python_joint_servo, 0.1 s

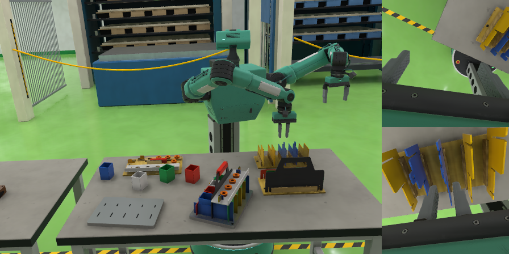R joints 115 -5 -109 104 -69 65 117, 392 144 161, 0 0 -100, -27 -96 0, 24. L joints 14 110 2 125 115 -93 34, 377 439 311, 0 0 -100, 0 -100 0, 110. Torso joints 651. Base. Camera 1841 -678 815, -91 21 -34, 25 97 -5
right.servo_j([2.008, -0.092, -1.905, 1.822, -1.207, 1.126, 2.036])
right.gripper.move(0.024)
left.servo_j([0.248, 1.912, 0.042, 2.186, 2.014, -1.615, 0.589])
left.gripper.move(0.110)
torso.move(0.651)
base.move(0.000, 0.000, 0.000)

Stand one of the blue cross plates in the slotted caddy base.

right.servo_j([2.002, -0.097, -1.911, 1.820, -1.213, 1.121, 2.039])
